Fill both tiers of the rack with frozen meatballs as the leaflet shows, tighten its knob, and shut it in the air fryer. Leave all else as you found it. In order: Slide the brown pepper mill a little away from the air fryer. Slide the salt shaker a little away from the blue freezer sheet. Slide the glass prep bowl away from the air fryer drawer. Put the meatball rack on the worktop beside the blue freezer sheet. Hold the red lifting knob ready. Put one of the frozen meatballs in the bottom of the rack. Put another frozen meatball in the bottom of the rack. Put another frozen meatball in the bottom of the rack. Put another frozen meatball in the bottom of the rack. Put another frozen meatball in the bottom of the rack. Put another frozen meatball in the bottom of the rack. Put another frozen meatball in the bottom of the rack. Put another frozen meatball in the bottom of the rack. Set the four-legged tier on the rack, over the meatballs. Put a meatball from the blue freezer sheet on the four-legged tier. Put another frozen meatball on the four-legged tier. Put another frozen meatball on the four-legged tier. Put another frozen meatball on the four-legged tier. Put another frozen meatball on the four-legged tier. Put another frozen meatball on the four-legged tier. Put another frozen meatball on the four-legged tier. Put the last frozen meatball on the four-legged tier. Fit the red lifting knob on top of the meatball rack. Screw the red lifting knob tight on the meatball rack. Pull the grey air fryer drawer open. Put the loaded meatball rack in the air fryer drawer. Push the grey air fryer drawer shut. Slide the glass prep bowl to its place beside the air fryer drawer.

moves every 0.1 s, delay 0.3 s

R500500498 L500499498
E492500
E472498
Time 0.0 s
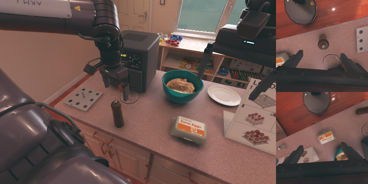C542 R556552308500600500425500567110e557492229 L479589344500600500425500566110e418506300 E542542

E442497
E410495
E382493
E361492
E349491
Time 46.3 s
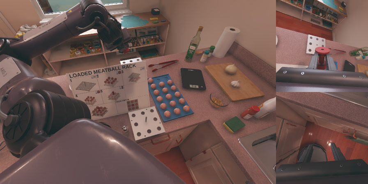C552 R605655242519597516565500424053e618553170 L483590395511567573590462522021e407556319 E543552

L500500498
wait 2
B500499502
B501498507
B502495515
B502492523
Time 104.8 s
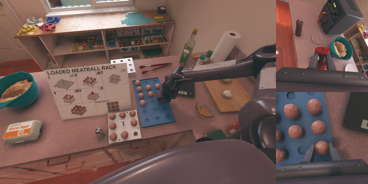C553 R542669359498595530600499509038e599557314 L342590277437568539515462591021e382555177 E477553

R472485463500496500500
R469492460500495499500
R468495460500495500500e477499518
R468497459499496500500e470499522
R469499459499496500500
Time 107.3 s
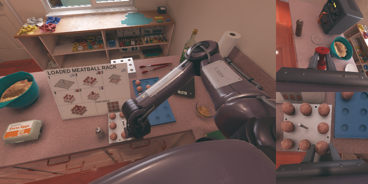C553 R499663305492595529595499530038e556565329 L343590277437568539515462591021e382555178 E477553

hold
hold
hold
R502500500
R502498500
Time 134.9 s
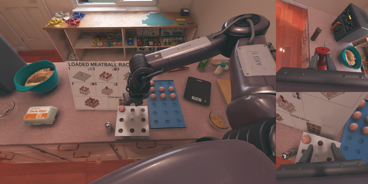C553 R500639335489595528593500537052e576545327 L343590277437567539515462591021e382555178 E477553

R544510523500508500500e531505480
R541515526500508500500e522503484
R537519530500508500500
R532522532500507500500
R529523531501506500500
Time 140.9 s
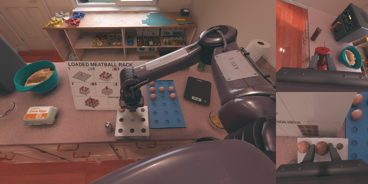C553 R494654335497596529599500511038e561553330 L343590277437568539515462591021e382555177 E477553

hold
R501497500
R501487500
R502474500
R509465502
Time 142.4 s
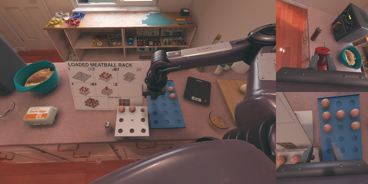C553 R523644349499595530600500503052e589548321 L342590277437568539515462591021e382555177 E477553

R545509520500503500500
R543511519500504500500
R541514518500504500500e511502490
R533516515
R524514511501502500500
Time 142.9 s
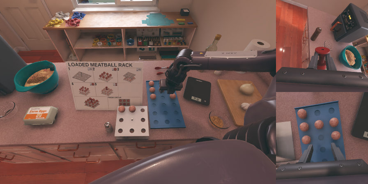C553 R547650360501596529600500496052e605552309 L342590277437567539515462591021e382555177 E477553

R513509504
hold
hold
hold
hold
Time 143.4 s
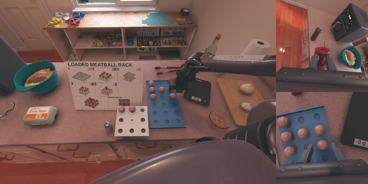C553 R560656367502596529600500492052e609553304 L342590277437567539515462591021e382555177 E477553

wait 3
R500508498
R500517498
R501523499
R501524500
R501523499
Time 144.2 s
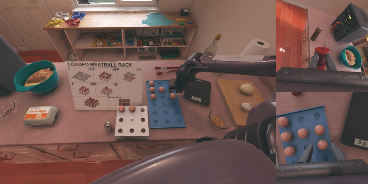C553 R560658366503596529600500492052e609553305 L342590277437567539515462591021e382555177 E477553

R501519499
R501511499
hold
hold
R500499499500500500482
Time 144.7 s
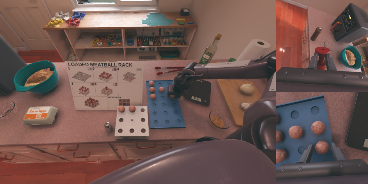C553 R560670366503596529600500492052e605556309 L342590277437568539515462591021e382555177 E477553

hold
hold
hold
R501499499
hold
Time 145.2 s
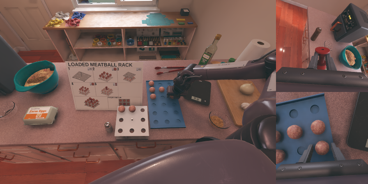C553 R560671366503596529600500492052e604557309 L342590277437567539515462591021e382555177 E477553

R501497499
R500486499
R499473499500499500500
R493463495500497500500
R485459490500494500500
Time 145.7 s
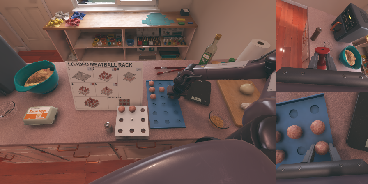C553 R560671366503596529600500492038e605557309 L342590277437567539515462591021e382555177 E477553

R475464485500489500500
R466471480500486500500
R462474478500484500500
R460476477500483500500
R460480477500483500500
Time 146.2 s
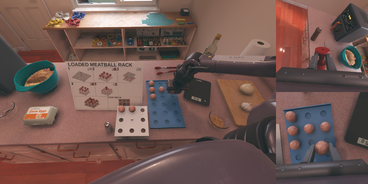C553 R554653363499595530600500503038e609553304 L342590277437567539515462591021e382555177 E477553

R460485476500483500500
R459492475499483500500
R459497475499483500500e476494521
R459499475500483501500
R459499476500483501500
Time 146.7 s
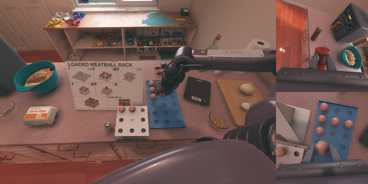C553 R532641350490595529594499534038e605551309 L342590277437568539515462591021e382555177 E477553

R460500475500483500500
R460502475500483500500
R460504475500482501500e464499519
R460505475500482501500
R460506476500483501500
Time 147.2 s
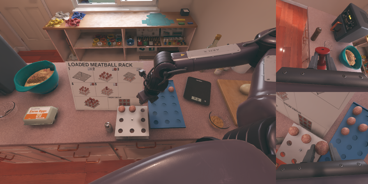C553 R509641337482596523578499562038e591549320 L342590277437568539515462591021e382555177 E477553

R461507476500484500500
R467506479500486500500
R476504483500489501500
R488502491500494501500
R498500497
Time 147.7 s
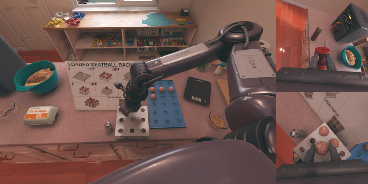C553 R486644323475596516554500584038e571550328 L342590277437568539515462591021e382555177 E477553

hold
hold
hold
hold
hold
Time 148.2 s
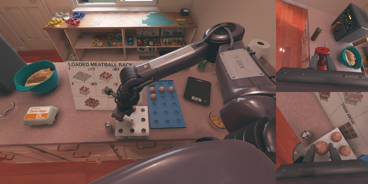C553 R479645319473595513544500590038e564552330 L343590277437567539515462591021e382555177 E477553

R502500500
hold
hold
hold
hold
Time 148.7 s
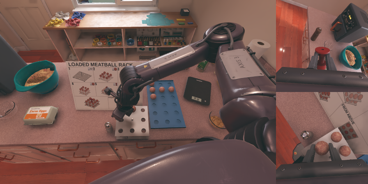C553 R479645319473595513545500590038e564552330 L343590277437568539515462591021e383555177 E477553

R501506499500499500500
R502514499
R502518499
R502518499
R502518499e496507501
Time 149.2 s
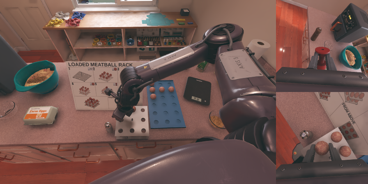C553 R479648319473596513544500590038e564552330 L343590277437568539515462591021e382555177 E477553

R502516499500500500514
R502509499
hold
hold
hold
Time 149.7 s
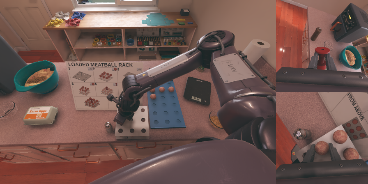C553 R479657319474596513544500590038e562557330 L343590277437568539515462591021e382555177 E477553

hold
R501497499
R501486499
R503473499
R510463498500501500500
R519460498500502500500
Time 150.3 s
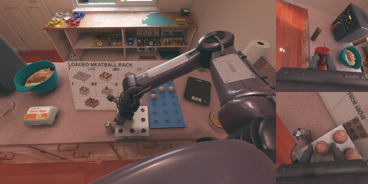C553 R479657319474596513544500590052e562557330 L343590277437568539515462591021e382555177 E477553

R532467502500504500500
R542479507500506500500
R544492518500507500500e545496483
R542501528500507500500e541498481
R539507532499508500500
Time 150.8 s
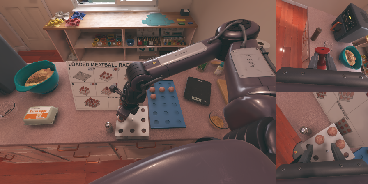C553 R487639319474596514547500588052e574548328 L343590277437568539515462591021e383555177 E477553

R538509534500508500500
R538509534500508500500
R538509534500508500500
R536511535500508500500
R532514536500508500500
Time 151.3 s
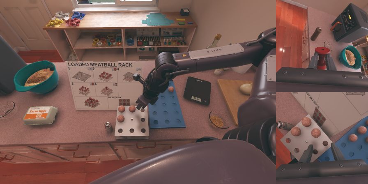C553 R509640334476595517559500581052e596549317 L342590277437568539515462591021e382555177 E477553

R523520537500507500500
R514524538501506499500e487503512
R505524532501504499500e483503516
R500520524501503500500e483503514
R499511511e490503508
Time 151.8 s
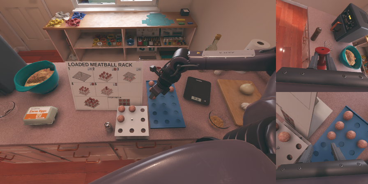C553 R526647354479596520570501571052e603552311 L342590277437567539515462591021e382555178 E477553

R500501503
hold
hold
R501509499
R500519499
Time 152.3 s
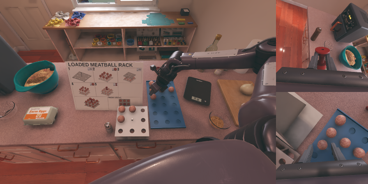C553 R527656365480596521573500568052e598553315 L342590277437568539515462591021e382555177 E477553

R501524499
R501524499
R501523499
R501519499
R501511498
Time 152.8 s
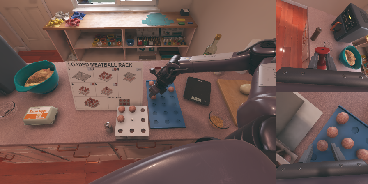C553 R527663365480596522573500568052e595556317 L342590277437568539515462591021e382555177 E477553

hold
hold
R501499500500501501482
R501499500
R501499499500500500500
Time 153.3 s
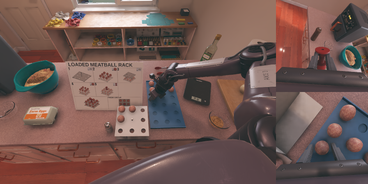C553 R527672365480596522573500568052e593560318 L342590277437567539515462591021e382555177 E477553

hold
hold
hold
R501497499
R501486499
